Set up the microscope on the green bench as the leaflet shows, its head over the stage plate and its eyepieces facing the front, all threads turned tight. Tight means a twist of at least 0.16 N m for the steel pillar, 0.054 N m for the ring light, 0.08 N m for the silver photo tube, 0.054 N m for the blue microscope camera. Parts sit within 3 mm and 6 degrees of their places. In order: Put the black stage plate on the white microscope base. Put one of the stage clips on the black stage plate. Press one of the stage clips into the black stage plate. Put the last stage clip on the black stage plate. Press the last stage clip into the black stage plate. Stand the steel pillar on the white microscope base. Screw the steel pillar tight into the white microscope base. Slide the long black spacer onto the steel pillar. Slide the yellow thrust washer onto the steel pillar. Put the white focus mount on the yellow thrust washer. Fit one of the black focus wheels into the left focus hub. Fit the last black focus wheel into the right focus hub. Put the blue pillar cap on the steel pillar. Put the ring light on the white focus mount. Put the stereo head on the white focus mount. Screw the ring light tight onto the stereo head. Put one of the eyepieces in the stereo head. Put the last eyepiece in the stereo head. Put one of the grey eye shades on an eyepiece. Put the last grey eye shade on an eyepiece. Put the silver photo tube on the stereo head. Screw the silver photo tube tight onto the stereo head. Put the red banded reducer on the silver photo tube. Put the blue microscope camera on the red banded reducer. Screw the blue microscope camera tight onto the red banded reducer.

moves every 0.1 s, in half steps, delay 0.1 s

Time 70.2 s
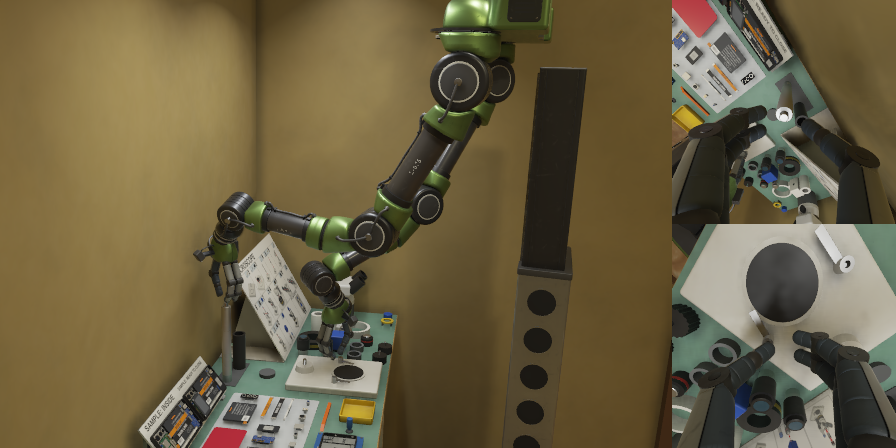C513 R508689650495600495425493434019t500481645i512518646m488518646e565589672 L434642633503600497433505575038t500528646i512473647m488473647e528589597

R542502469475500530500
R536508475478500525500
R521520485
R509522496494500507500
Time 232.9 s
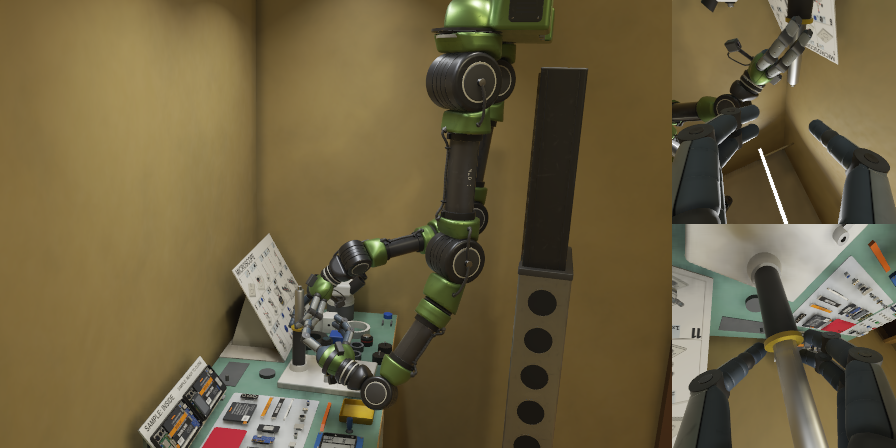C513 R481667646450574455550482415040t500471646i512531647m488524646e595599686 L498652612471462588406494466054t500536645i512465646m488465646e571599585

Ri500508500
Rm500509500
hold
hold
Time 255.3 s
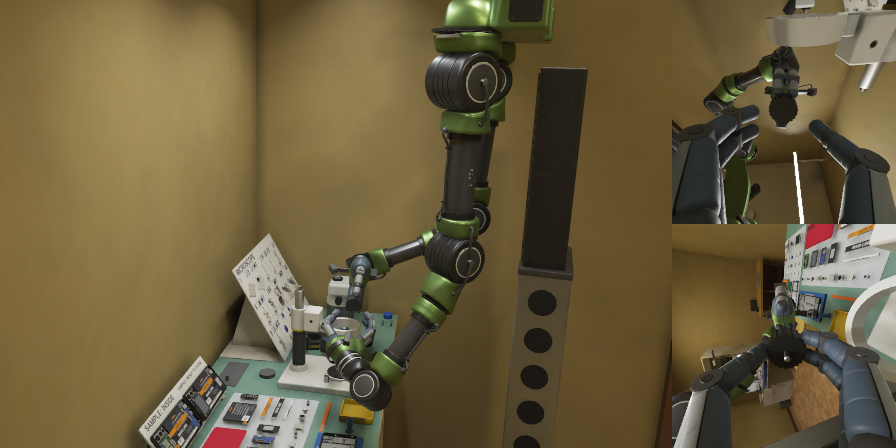C513 R518642630487534407488593536033t500476645i512526646m488526646e600599689 L516647618513468594402485508055t500537645i512465646m488465646e575599587

L507482546
L506488529
hold
hold
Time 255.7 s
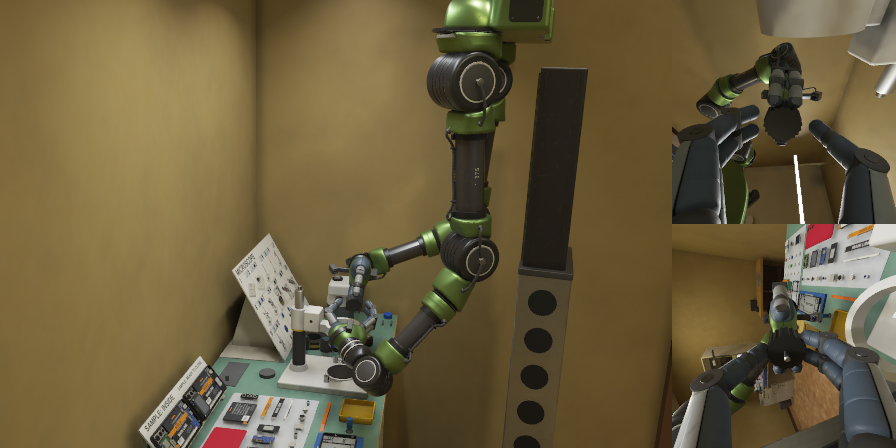C513 R518642630487534407489593536033t500476645i512526646m488526646e599599689 L517644625512468594401485508055t500537645i512465646m488465646e581598588

hold
L502500501
hold
Lt500496500i500505500m500504500
hold
Lt500496500m500504500
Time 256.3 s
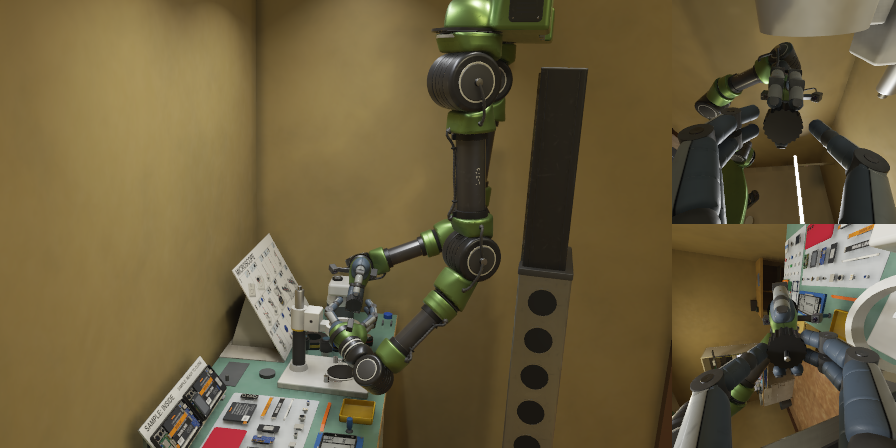C513 R518642630487534407489593536033t500476645i512526646m488526646e599599689 L517644625512468594401485507049t500534645i512468646m488467646e581598588

Lt500496500i500505500m500504500
Lt500496500i500505500m500504500
Rt500518495 Lt500496500i500505500m500504500
Lt500496500i500505500m500504500
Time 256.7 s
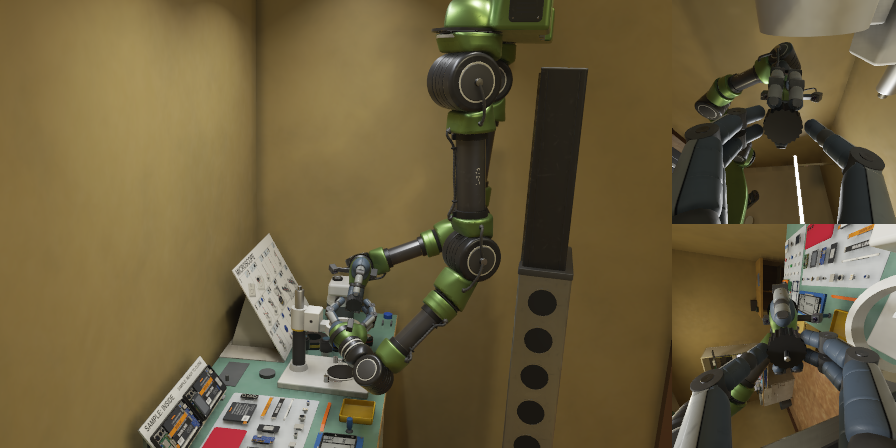C513 R518642630487534407489593536033t500476645i512526646m488526646e599599689 L517644625512468594401485507042t500530645i512473646m488471646e581598588

Lt500496500i500501500m500504500
Lt500496500i500499500m500504500
Lt500501500m500504500
Lt500495499i500506499
Lt500483494i500515496m500513496
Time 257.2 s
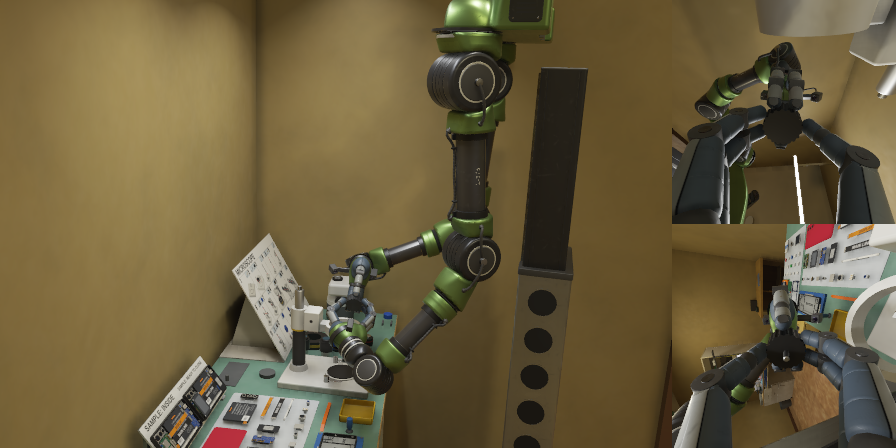C513 R518642630487534407489593536033t500475645i512526646m488526646e599599689 L517644625512468594401485507037t500528645i512473647m488474647e581598588

Lt500471488i500523492m500521493
Lt500470486i500524491m500523491
Lt500471487i500525491m500524491
hold
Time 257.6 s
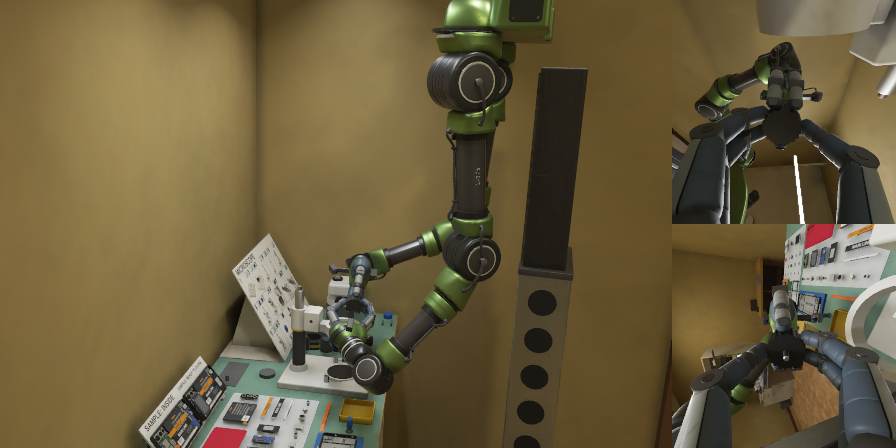C513 R518642630487534407489593536034t500475645i512526646m488526646e599599689 L517644625512468594401485507033t500525644i512475646m488475646e581598588

Lt500472488i500526491
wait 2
Rt500510498i500491498m500491498
Rt500499500i500499500m500499500
Rt500499500i500501500m500501500
Rt500498500i500503500m500503500
Rt500497500i500504500m500504500
Rt500491500i500508500m500508500
Rt500491500m500509500
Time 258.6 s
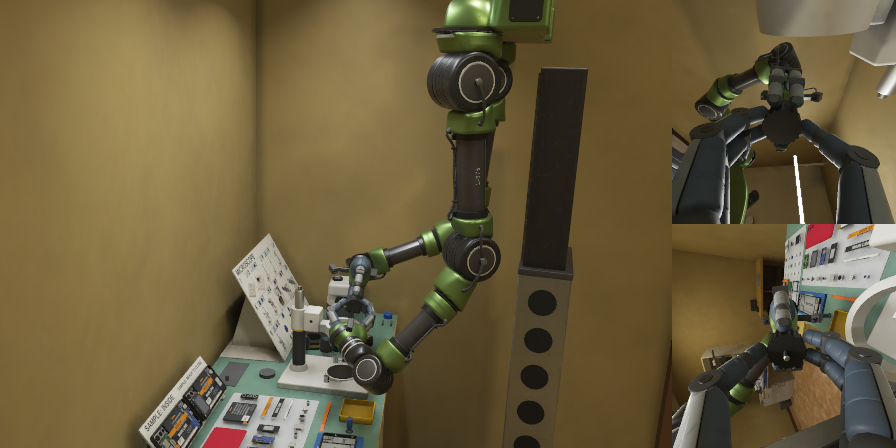C513 R518642630487534407489593536047t500468646i512532647m488532646e599599689 L517644625512468594401485507032t500525644i512475646m488475646e581598588

Rm500505500
hold
hold
R505496510 L498502491
R508488529 L493510475498500499500
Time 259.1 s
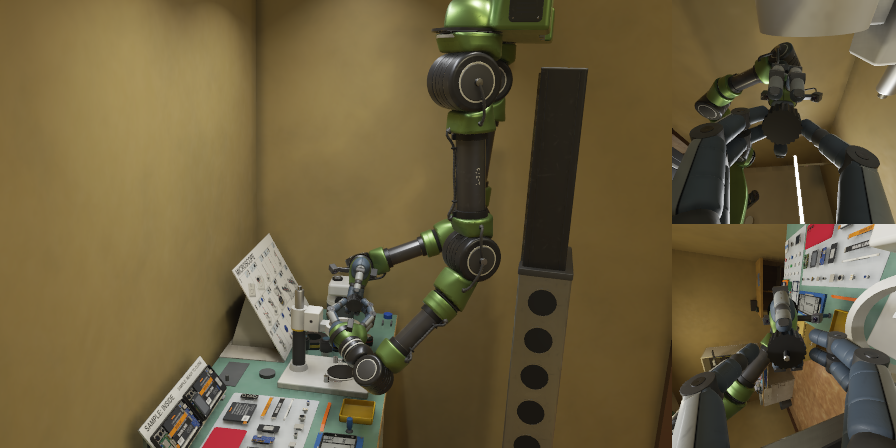C513 R518642630487534407489593536055t500463646i512536647m488536646e600599689 L517644625512468594401485507032t500525644i512475646m488475646e580599588

R507482554499500498500 L470522468490502497500
R506480573500502494500 L439534472479506494500
R496494584495510480500 L405546483467510492500
R483518595493520460500 L383554493459514490500
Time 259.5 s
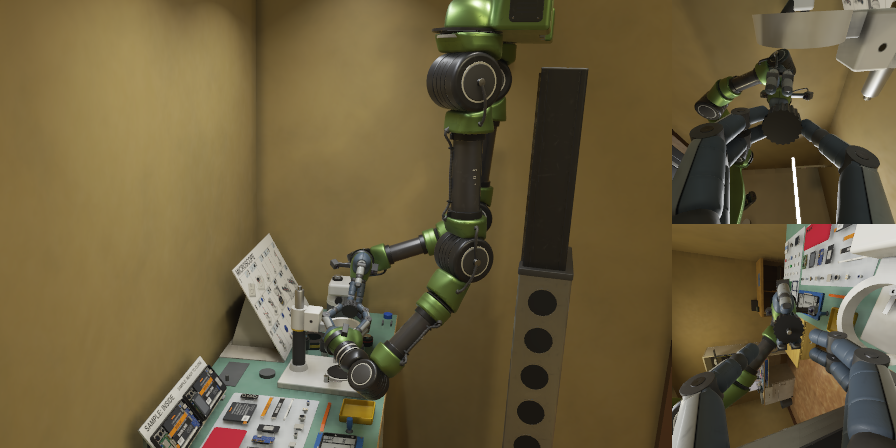C513 R519639641487534407493593535055t500463646i512536647m488536646e602599689 L508650621514477596401488511032t500525644i512475646m488475646e571599585

R468550597488530440500 L380558505459514490500
R458576594488536428500 L389558518463512491500
R457588577488536428500 L419546528471508494500
R462588553491532437500 L455528539
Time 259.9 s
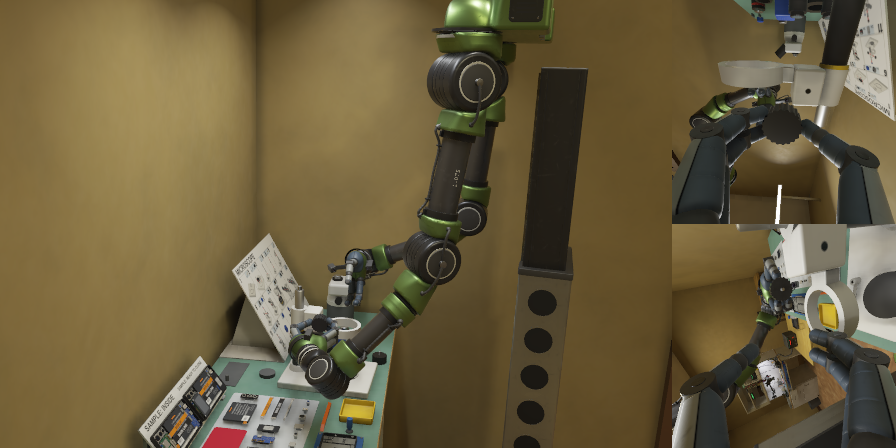C513 R512650656483533407533591526055t500463646i512536647m488536646e596599692 L489660623520496598402497520032t500525644i512475646m488475646e550597579

R472568525494524455500 L487512536
R483540495497514474500 L503502524
R490516476 L505498510498500499500
R493504467
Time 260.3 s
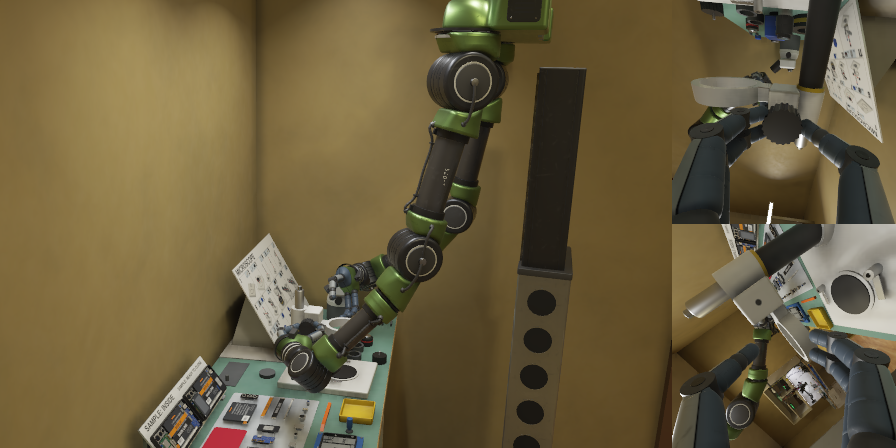C513 R508659659480533408553583518055t500463646i512536647m488536646e591598693 L488662628521500598402498521032t500525644i512475646m488475646e549597580

R496500472
hold
hold
hold
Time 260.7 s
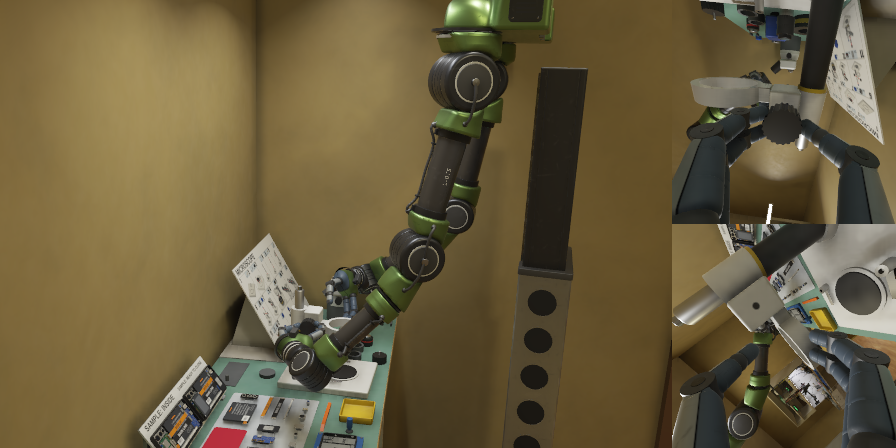C513 R507659654480534408554582519055t500463646i512536647m488536646e591598692 L487662628521500598402499521032t500525644i512475646m488475646e550597581

hold
Lt500473489i500526490m500525490
hold
L502498499
R502498499
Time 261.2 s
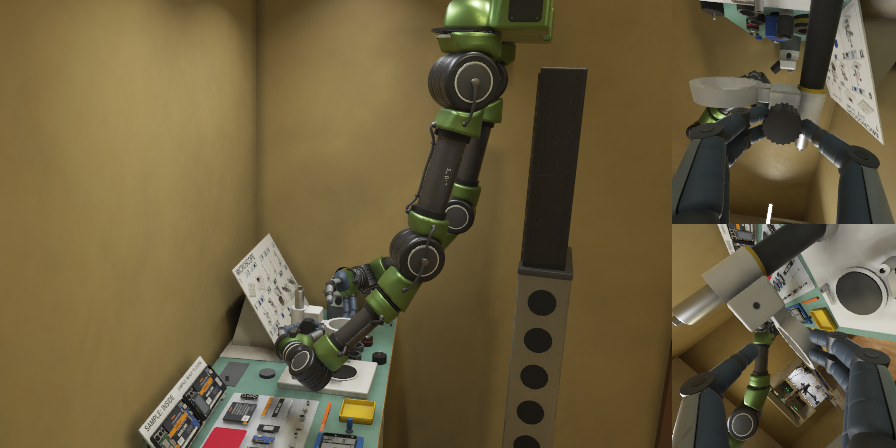C513 R507659654480534408554582519055t500463646i512536647m488536646e591598692 L488661627521500598402499521032t500525644i512475646m488476646e550597581

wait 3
R502498501 L502498501
L501496502498502501500
L501496504
L501496504496504501500
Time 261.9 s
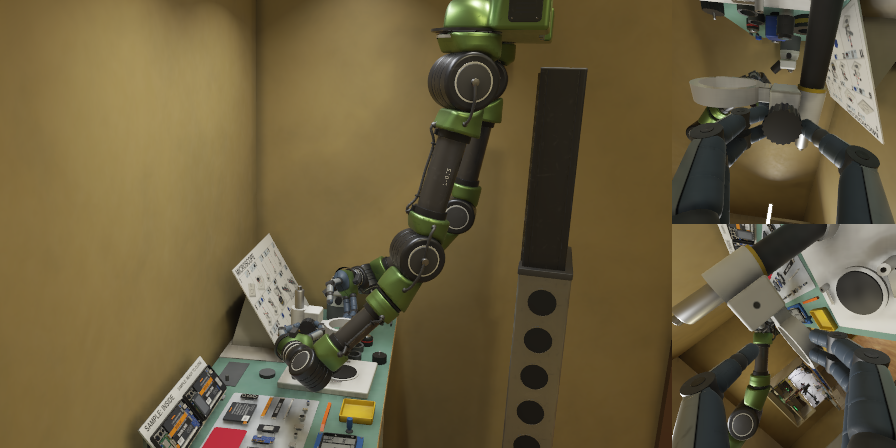C513 R507659654480534408554582519055t500463646i512536647m488536646e592598692 L488661628522501598402499522032t500525644i512475646m488476646e550597581

L503498505
L501498504496502501500
L503498505498502501500
L503498505
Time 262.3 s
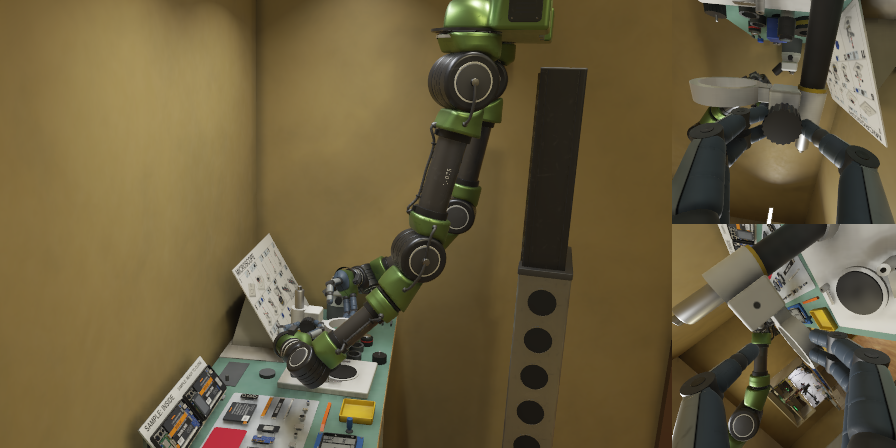C513 R507659654480534408554582519055t500463646i512536647m488536646e592598692 L487661629523503597403499523032t500525644i512475646m488476646e551597581

L504498507
L504498509
L505498512
L505498512
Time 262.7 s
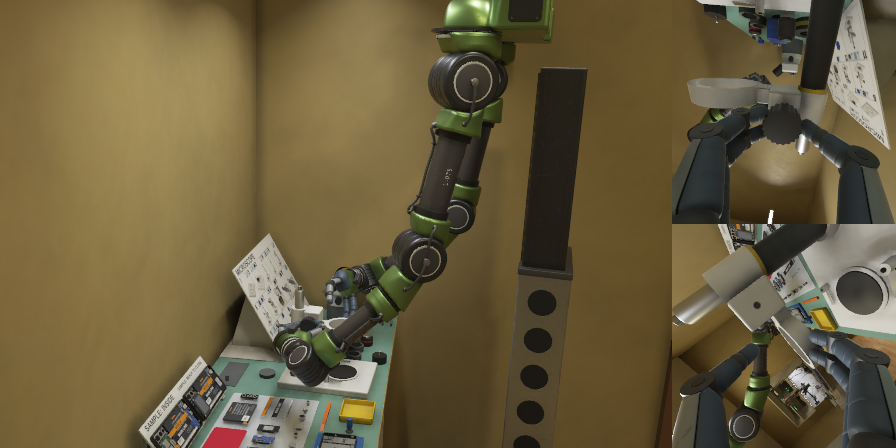C513 R507659654480534408554582519055t500463646i512536647m488536646e592598692 L488661630524503597403499524032t500525644i512475646m488476646e551598581

L504498514
L505498512
L504498509
hold
